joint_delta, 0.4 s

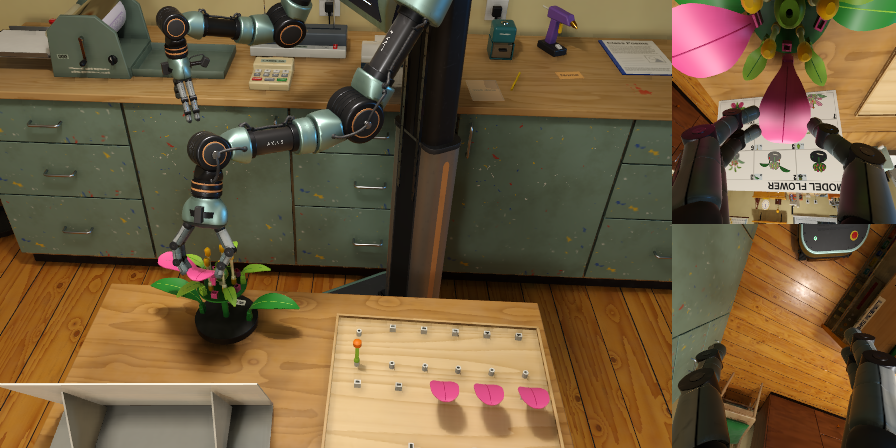R joints 13 16 93 16 -106 -89, 481 -331 243, 0 0 -100, 0 100 0, 126, tips 0 -75 146, 12 74 147, -12 74 147. L joints 29 3 67 -16 -79 -38, 638 341 241, 27 33 -90, -79 61 -2, 51, tips 0 34 146, 12 -34 146, -12 -33 146. Torso joints 945. Base. Camera 822 1311 1111, -35 -70 -62, -90 44 0

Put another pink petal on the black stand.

R500501499502501500500 L503492467488531508485t500495499i500506499m500504500 B500500500
